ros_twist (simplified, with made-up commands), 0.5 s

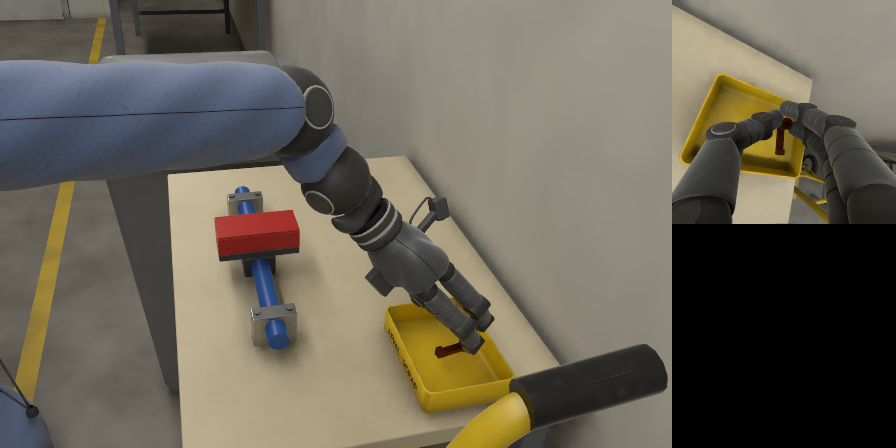R 1034 -402 896, 65 -13 -75, 28 -88 39, 0, tips 0 -12 176, 15 4 175, -15 17 179. Base. Camera 774 -934 1420, 14 82 -56, 99 -13 5

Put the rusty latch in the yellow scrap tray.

twist: {linear: {x: -0.007, y: 0.007, z: -0.071}, angular: {x: 0.00, y: 0.00, z: 0.00}}
gripper: {position: 0.000}
thumb: {thumb_x: 0.000, thumb_y: 0.000, thumb_z: 0.000}
index: {index_x: 0.000, index_y: 0.000, index_z: 0.000}
middle: {middle_x: 0.000, middle_y: 0.000, middle_z: 0.000}
cmd_vel: {linear: {x: 0.000, y: 0.000}, angular: {z: 0.000}}
